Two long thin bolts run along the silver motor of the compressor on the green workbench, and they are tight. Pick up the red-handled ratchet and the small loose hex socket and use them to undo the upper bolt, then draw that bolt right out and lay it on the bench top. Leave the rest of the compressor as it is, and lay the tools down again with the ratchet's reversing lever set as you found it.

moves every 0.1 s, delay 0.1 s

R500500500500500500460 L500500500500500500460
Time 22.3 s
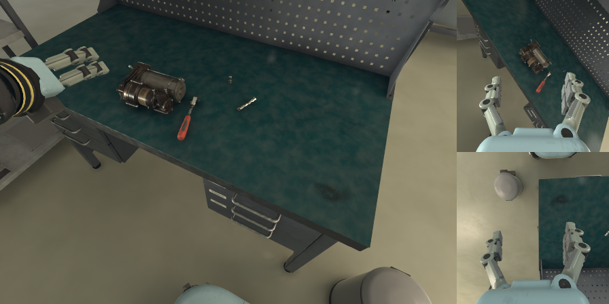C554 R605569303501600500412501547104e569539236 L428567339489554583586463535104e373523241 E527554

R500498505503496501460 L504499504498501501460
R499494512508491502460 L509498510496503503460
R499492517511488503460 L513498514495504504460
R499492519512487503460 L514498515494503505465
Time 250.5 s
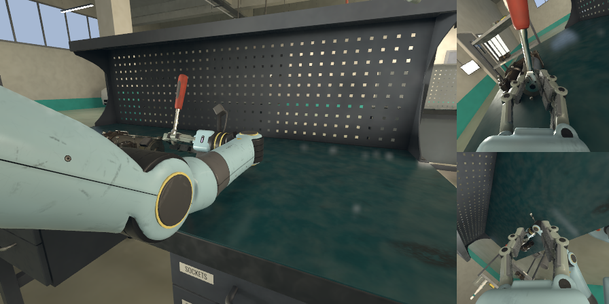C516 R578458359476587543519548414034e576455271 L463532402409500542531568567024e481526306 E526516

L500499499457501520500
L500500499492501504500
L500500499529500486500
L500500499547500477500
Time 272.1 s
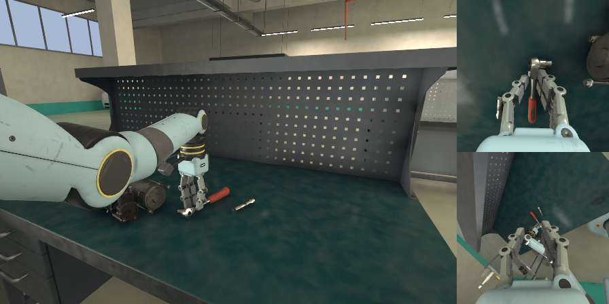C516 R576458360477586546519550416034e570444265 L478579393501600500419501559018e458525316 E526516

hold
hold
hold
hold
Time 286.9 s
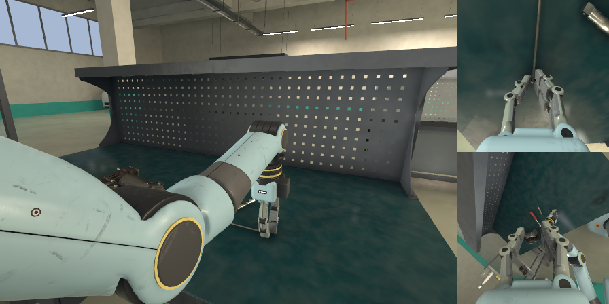C516 R576458360477586546519550416034e570444265 L524583369505600506539493592007e482537296 E526516

L500500500500500500508
hold
L500500499
L500498499
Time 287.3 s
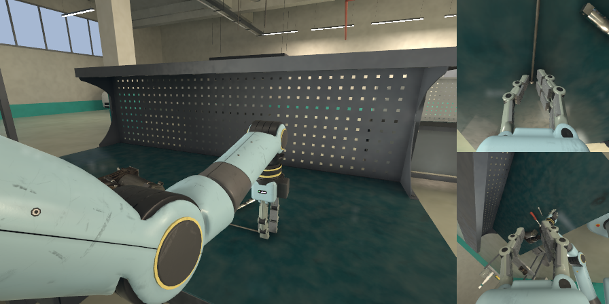C516 R576458360477586546519550416034e570444265 L524583369505600506539493592016e482537296 E526516

L500492499
L499485500500500500540
L496478501502500499540
L493473501505501498540
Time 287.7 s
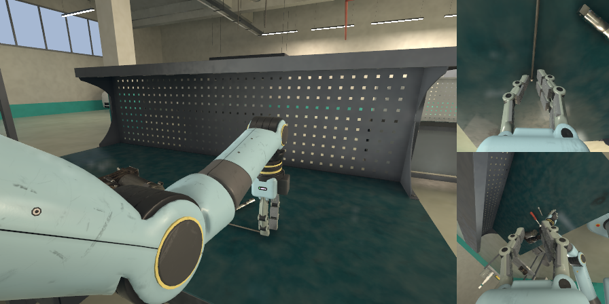C516 R576458360477586546519550416034e570444265 L523579369505600506539492592020e482537296 E526516

L488468502509501496540
L483464503512501494540
L480463503513501494540
L479462503514501494538
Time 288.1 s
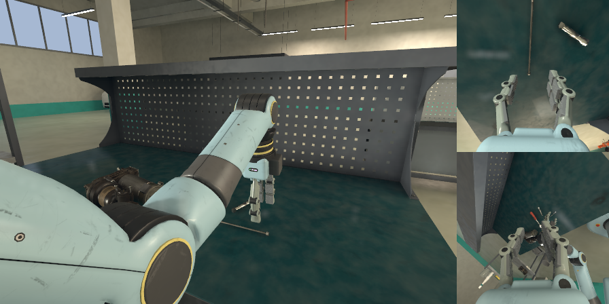C516 R576458360477586546519550416034e570444265 L518565370512597521540476589073e477543293 E526516

L480462504514501494500
L482465503513501494500
L488478502508501496500
hold
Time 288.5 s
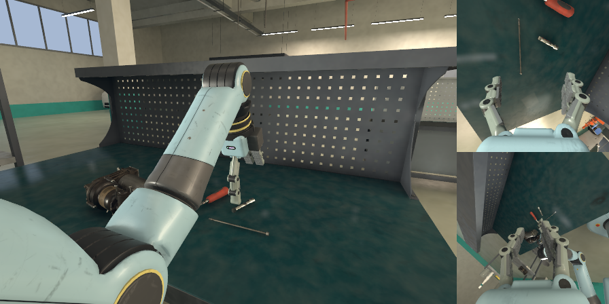C516 R576458360477586546519550416034e570444265 L510549371521590539538456581104e471548291 E526516

hold
hold
hold
hold
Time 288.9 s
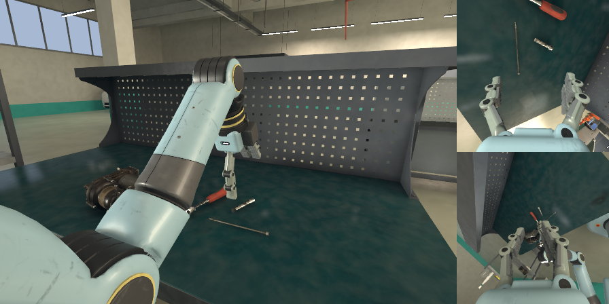C516 R576458360477586546519550416034e570444265 L509549371521589540538455581104e471547291 E526516

hold
hold
hold
hold
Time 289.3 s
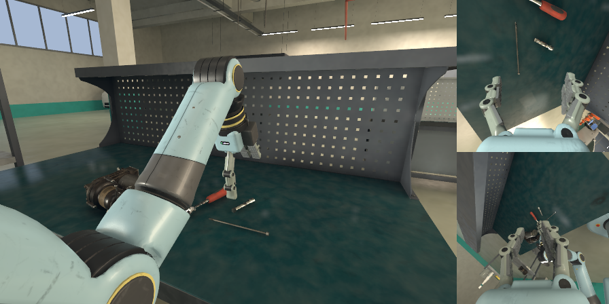C516 R576458360477586546519550416034e570444265 L510549371521589540538455581104e471547291 E526516

hold
hold
hold
hold
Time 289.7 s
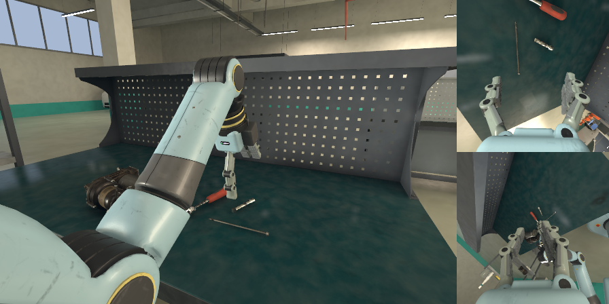C516 R576458360477586546519550416034e570444265 L510549371521589540538455581104e471547291 E526516

done
